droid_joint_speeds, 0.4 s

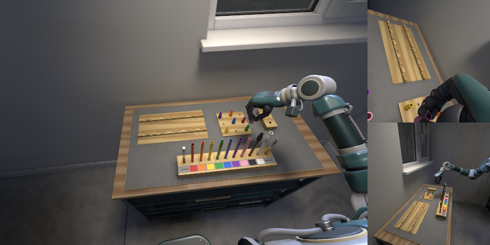R joints 7 57 7 101 80 -77 -33, 483 -360 220, 1 2 -100, 77 64 1, 3, tips 15 37 124, 24 53 126, 6 57 125, -10 42 56, -22 42 51. Torso joints 822. Base. Head -10 52. Camera 126 -19 717, 60 -10 -79, -17 -98 0

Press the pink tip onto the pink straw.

[-0.56, 0.03, 0.54, 0.53, 0.26, -0.16, -0.07, 1.00, 0.000, 0.000, 0.000, 0.000, 0.000, 0.000, 0.000, 0.000, 0.000, 0.000, 0.000, 0.000, 0.000, 0.000, 0.000, 0.000, 0.000, 0.000, 0.000, 0.00, 0.00]
